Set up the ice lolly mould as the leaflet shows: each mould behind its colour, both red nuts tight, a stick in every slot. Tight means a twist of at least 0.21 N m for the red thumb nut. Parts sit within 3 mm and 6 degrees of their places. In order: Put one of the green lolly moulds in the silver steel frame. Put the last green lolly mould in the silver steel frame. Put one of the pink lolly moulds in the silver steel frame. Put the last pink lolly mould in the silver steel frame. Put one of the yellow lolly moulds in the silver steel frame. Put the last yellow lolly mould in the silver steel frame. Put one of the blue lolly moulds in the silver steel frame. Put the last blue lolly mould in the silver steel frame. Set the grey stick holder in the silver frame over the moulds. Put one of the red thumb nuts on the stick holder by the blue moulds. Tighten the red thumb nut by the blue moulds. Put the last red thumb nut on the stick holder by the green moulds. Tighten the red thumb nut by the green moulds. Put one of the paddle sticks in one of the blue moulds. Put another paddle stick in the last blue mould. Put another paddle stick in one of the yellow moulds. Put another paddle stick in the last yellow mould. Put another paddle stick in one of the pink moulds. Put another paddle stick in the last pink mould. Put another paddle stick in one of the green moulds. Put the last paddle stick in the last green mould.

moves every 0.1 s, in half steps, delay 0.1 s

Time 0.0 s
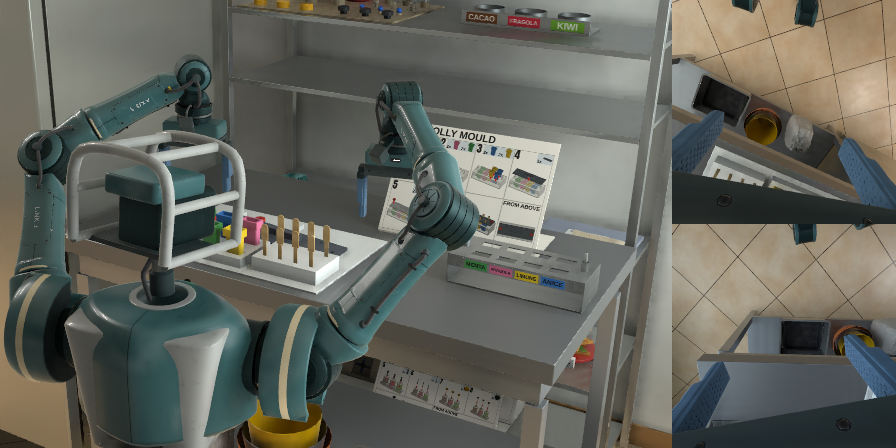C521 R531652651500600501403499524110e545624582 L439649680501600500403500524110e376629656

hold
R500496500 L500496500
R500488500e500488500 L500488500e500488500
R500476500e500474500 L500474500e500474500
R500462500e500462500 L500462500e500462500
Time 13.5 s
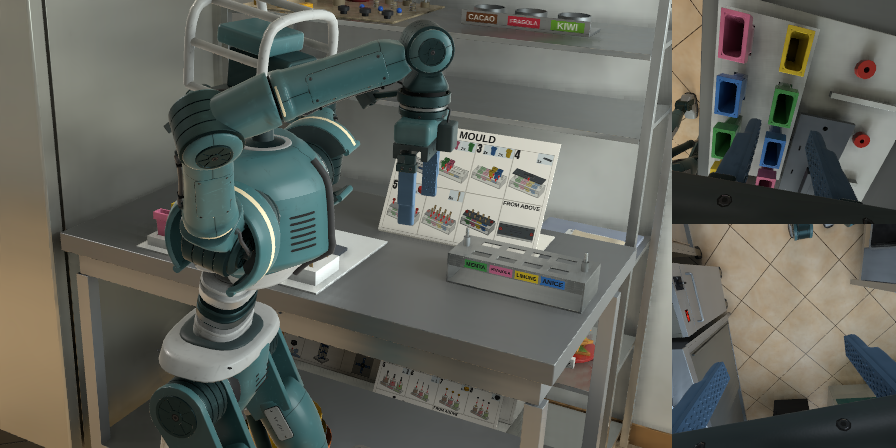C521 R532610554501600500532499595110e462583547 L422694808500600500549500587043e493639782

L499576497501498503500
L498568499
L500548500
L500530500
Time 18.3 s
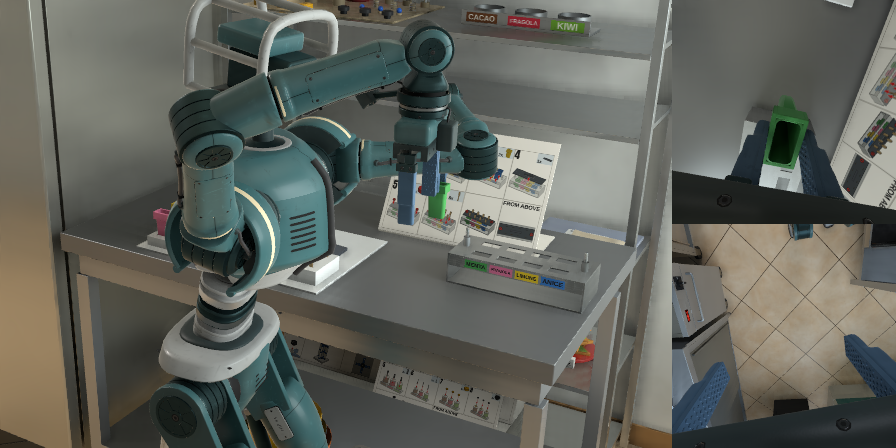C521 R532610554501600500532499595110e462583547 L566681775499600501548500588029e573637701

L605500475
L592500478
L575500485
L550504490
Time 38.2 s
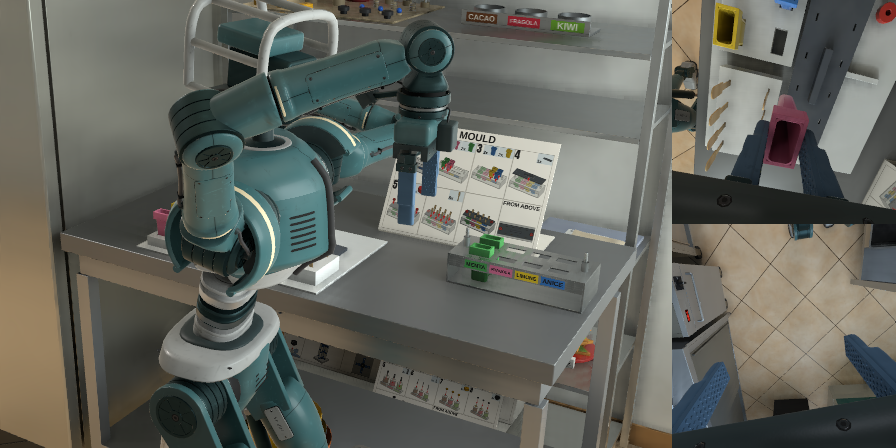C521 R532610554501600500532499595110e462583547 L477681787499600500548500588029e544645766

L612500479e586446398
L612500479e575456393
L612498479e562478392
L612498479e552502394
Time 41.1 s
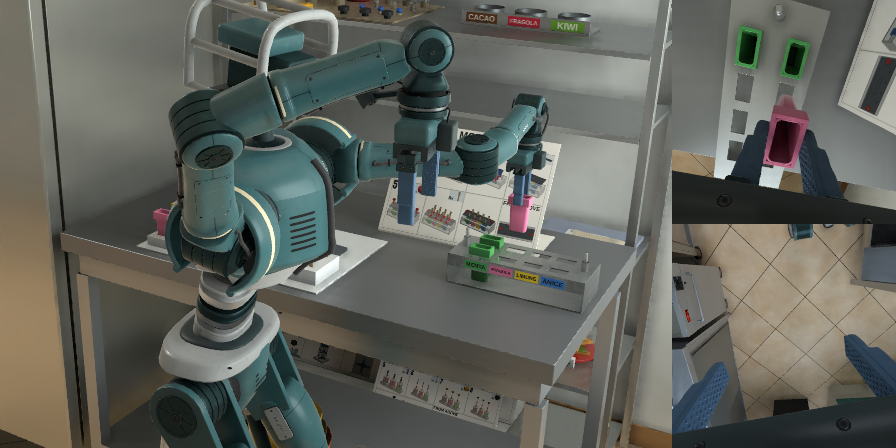C521 R532610554501600500532499595110e462583547 L610683762500600501548499588029e573637697

L499554502
L501574503
L502584501
L500582500
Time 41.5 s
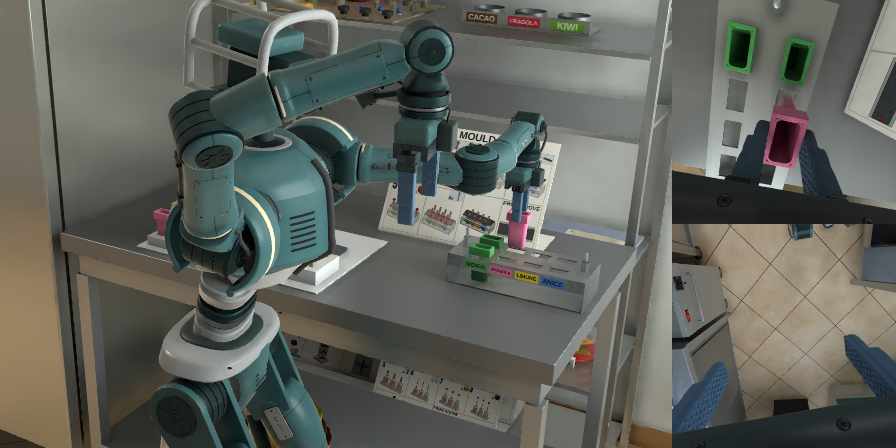C521 R532610554501600500532499595110e462583547 L610698762500600501548500588029e573645697

L498570499
L500558500
L500538500
L500522500
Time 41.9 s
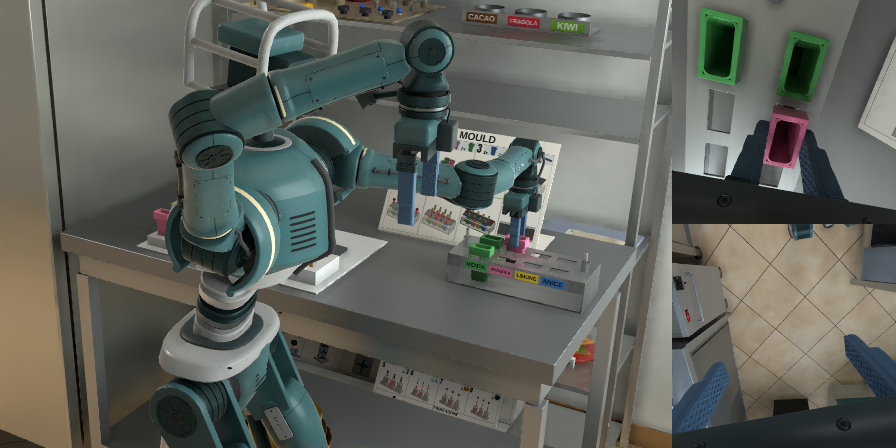C521 R532610554501600500532499595110e462583547 L610709762500600501548499587029e572650697

L500510500
L500506500500500500515
L500502500500500500513
hold
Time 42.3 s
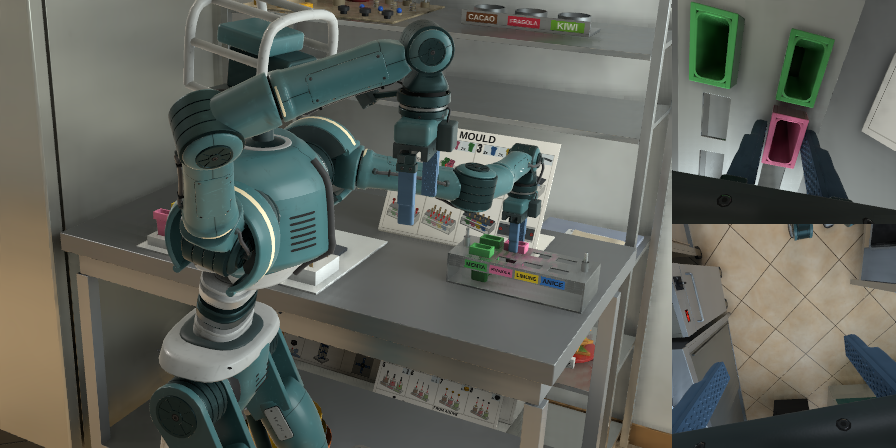C521 R532610554501600500532499595110e462583547 L609712762500600501548499588037e572652697

hold
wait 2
L500484500
L497464501
L482438504
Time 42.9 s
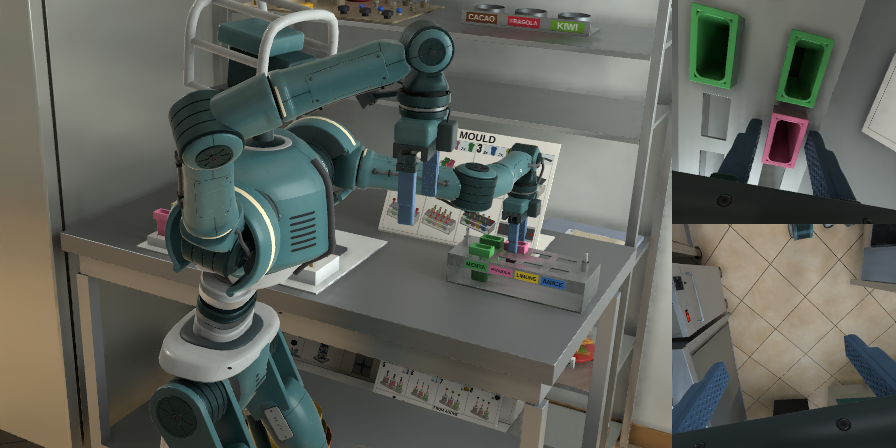C521 R532610554501600500532499595110e462583547 L609711762500600501548499587042e572651697

L461426507500500500505e500472487
L428446513
L403476518
L391496520499500502497
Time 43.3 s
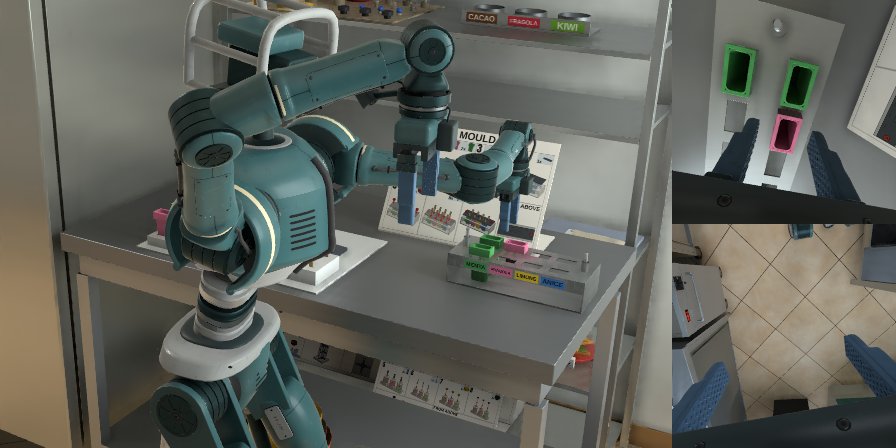C521 R532610554501600500532499595110e462582546 L601698764500600501548499587047e572646694

L388500521
L388502521
L388502521
L388502521
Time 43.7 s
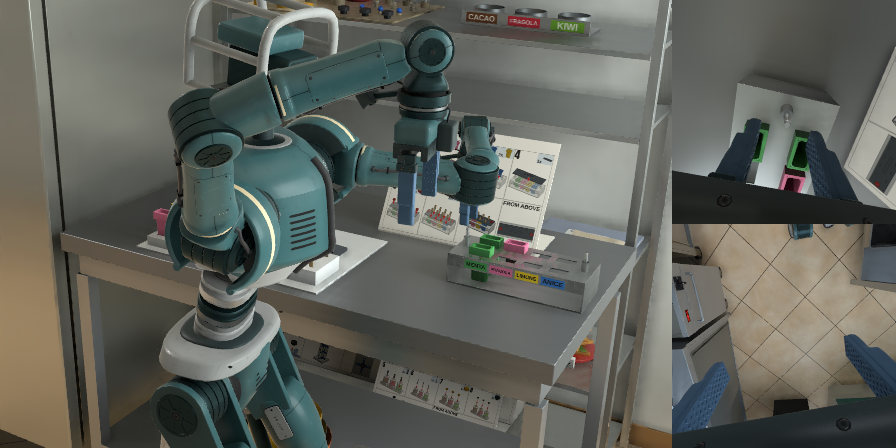C521 R532610554501600500532499595110e462582546 L576697768500600501549499587044e572647694

L388502521
L388502521
L388500521
L388500521
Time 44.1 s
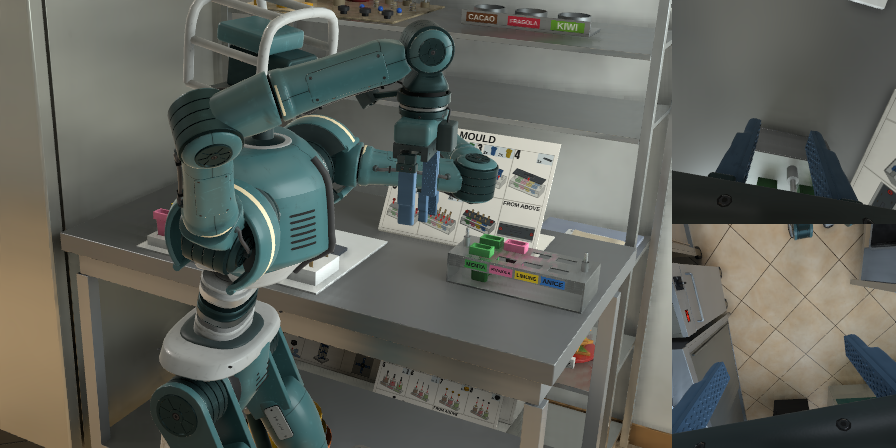C521 R532610554501600500532499595110e462582546 L555697772500600501548500587044e573648699

L388500521
L390502522
L391502520e487508588
L388500521e480510596
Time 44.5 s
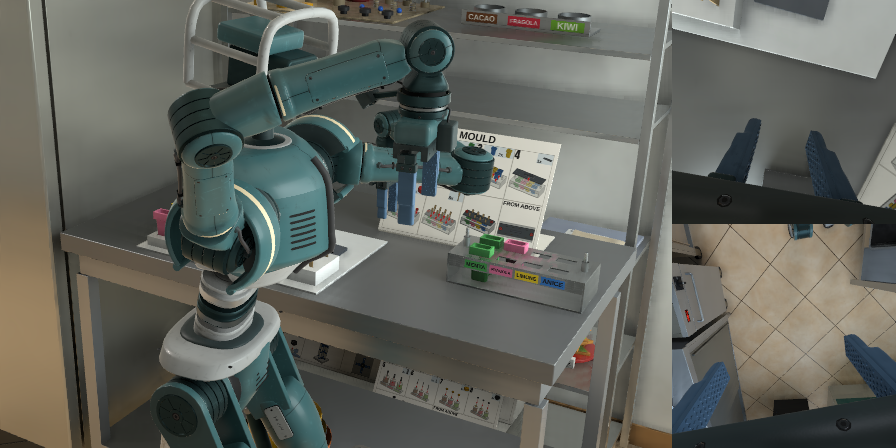C521 R532610554501600500532499595110e462582546 L531697777499600500548500587044e572648714

L388500521
L388500521
L391500520
L388500521
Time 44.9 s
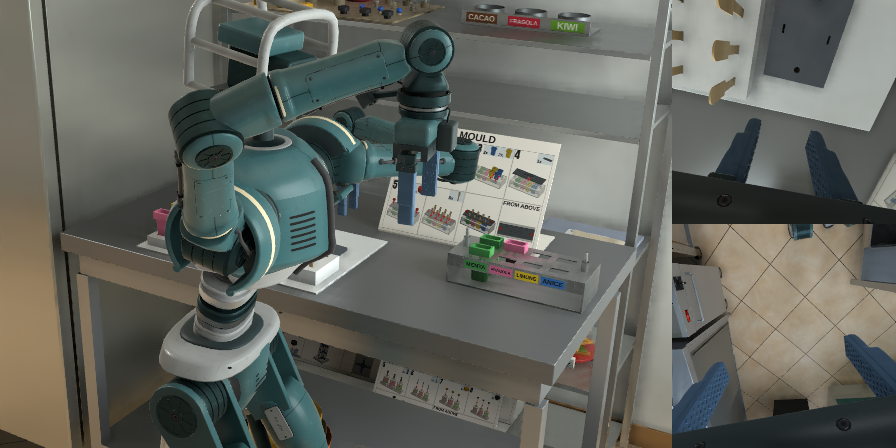C521 R532610554501600500532499595110e462582547 L508697781499600500548500587044e567649734

L388500521
L388500521
L391500520
L390500522e416496581
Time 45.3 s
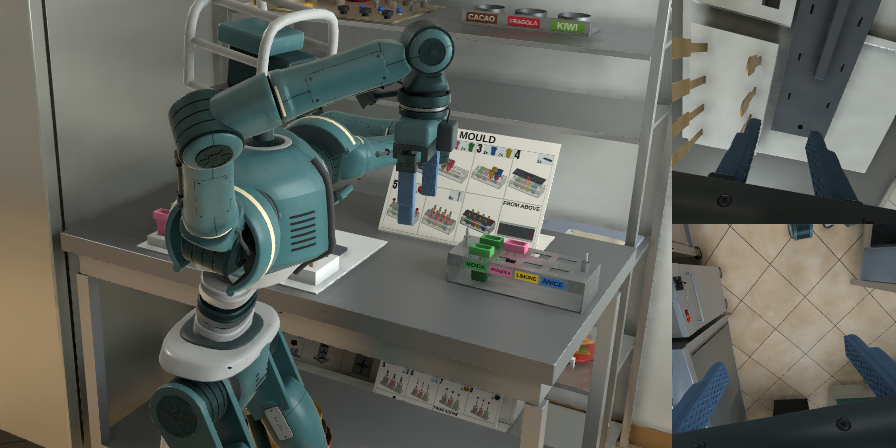C521 R532610554501600501532499595110e462582547 L485697785499600500548501587044e554647756

L388502521
L388500521502500501500
L389500519
L391500520
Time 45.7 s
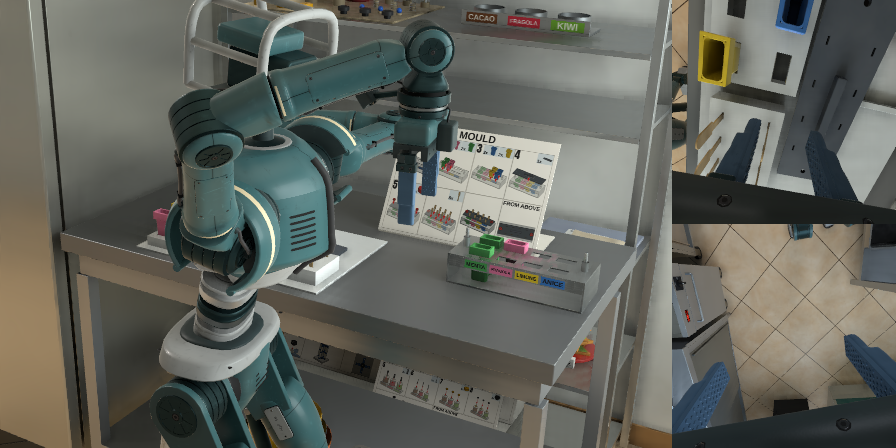C521 R532610554501600501532499595110e462582547 L461697790499600500549501587044e534644772

L388500521
L388500521
L389502519
L391502520
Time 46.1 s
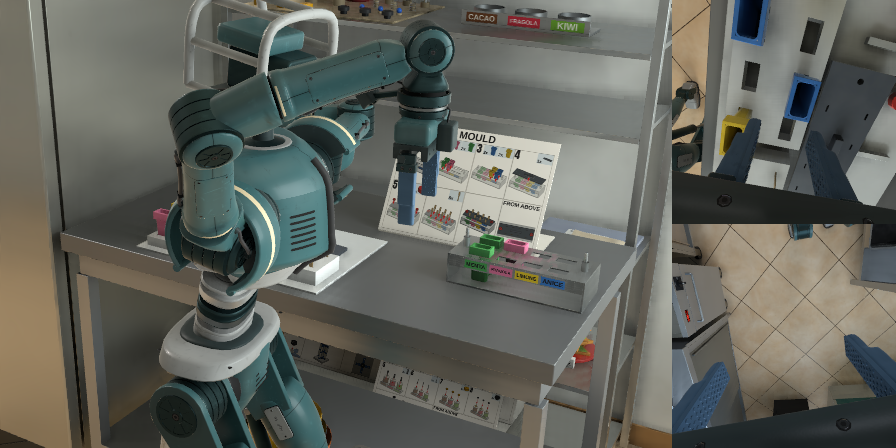C521 R532610554501600501532499595110e462582547 L438697794499600500549501587044e512641781

L390500522
L390500522
L392502521
L408504518
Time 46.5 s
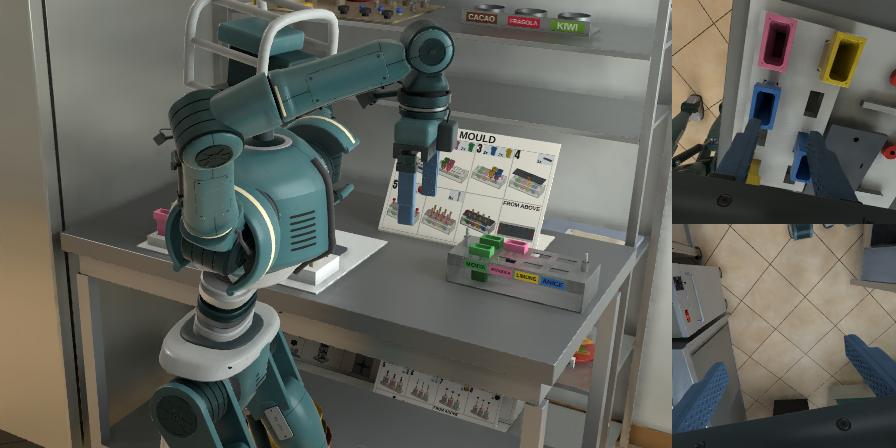C521 R532610554501600501532499595110e462582547 L412697799499600500549501587044e482639781

L427510514
L457516509
L481520506
L498514504
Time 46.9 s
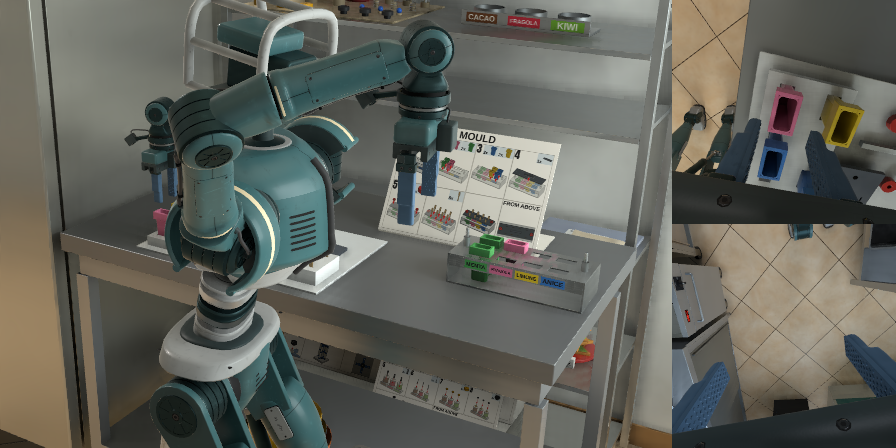C521 R532610554501600501532499595110e462582547 L399699801499600500549501587044e470640778

hold
hold
hold
L500512500
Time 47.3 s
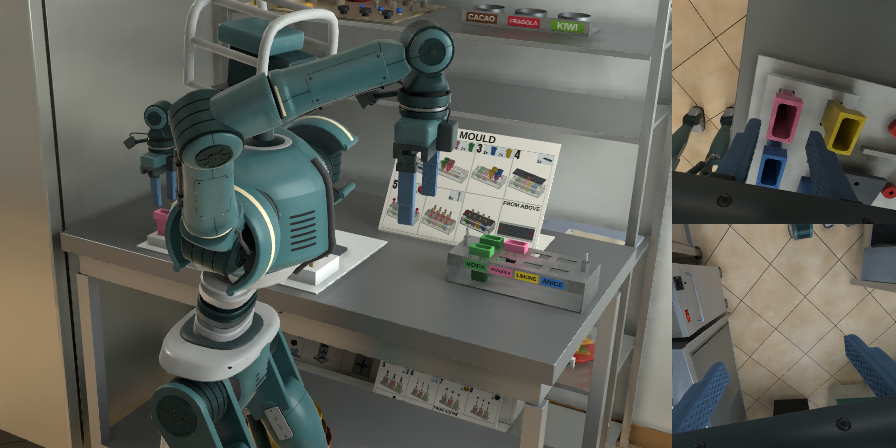C521 R532610554501600500532499595110e462582547 L398701801499600500549500587044e470641778

L500524500
L500540500
L500544500
L500538500
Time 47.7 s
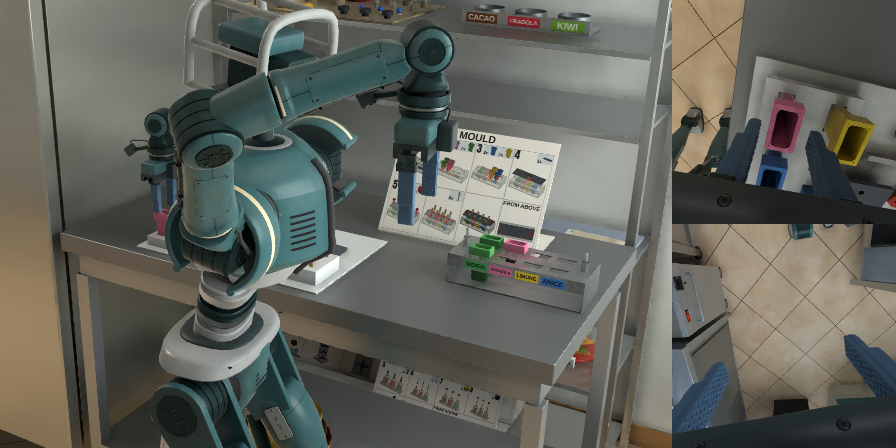C521 R532610554501600500532499595110e462582547 L398707801499600500549500587044e470642778

L500522500
L500510500
hold
hold
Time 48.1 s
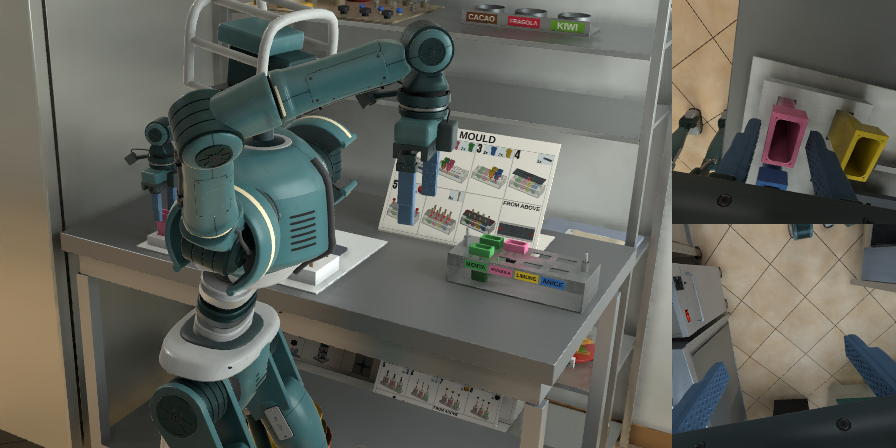C521 R532610554501600500532499595110e462582547 L398711801499600500549500587044e469644778

L498500499499500502479
hold
L500502500
hold
hold
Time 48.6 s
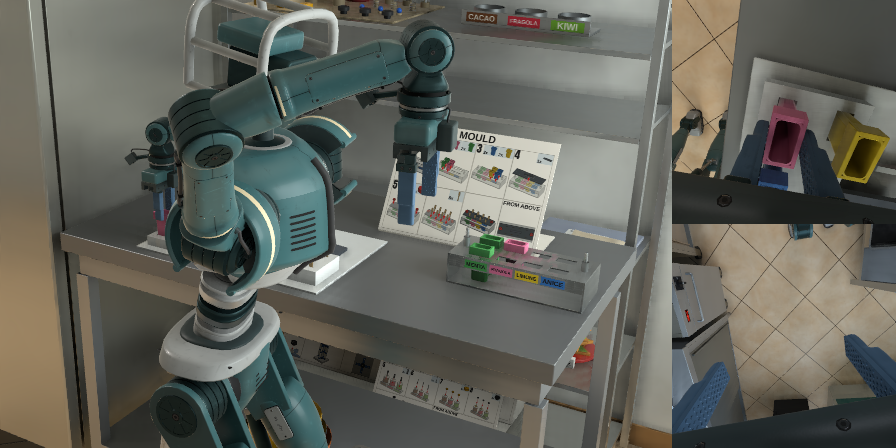C521 R532610554501600500532499595110e462582547 L398711801498600500549501587029e469645778

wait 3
L500486500
L500464500
L500432500
L504408500
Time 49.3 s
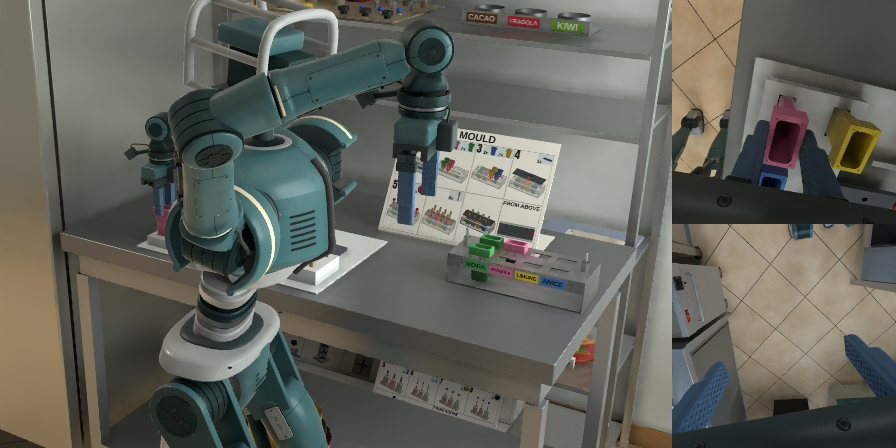C521 R532610554501600500532499595110e462582547 L398706801498600500549501587029e470643778

L513394497
L523398494
L554420487501500498500
L583450479
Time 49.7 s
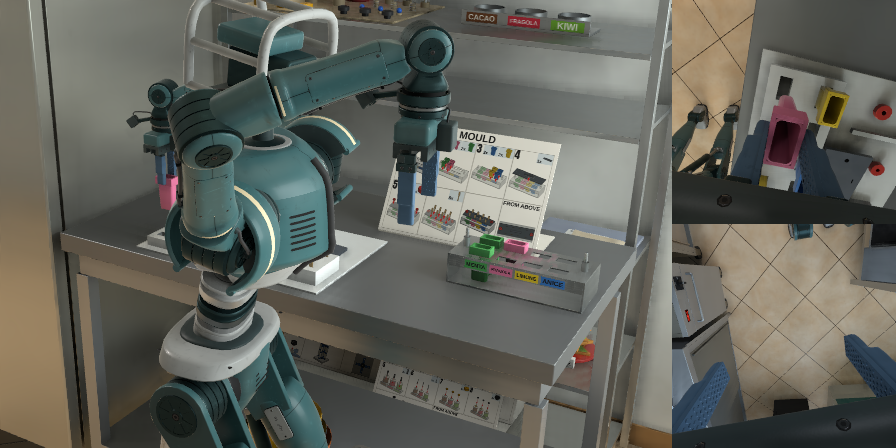C521 R532610554501600500532499595110e462582547 L402685800498600500549501587029e474636779

L603476474
L609492472
L609500471
L609502471
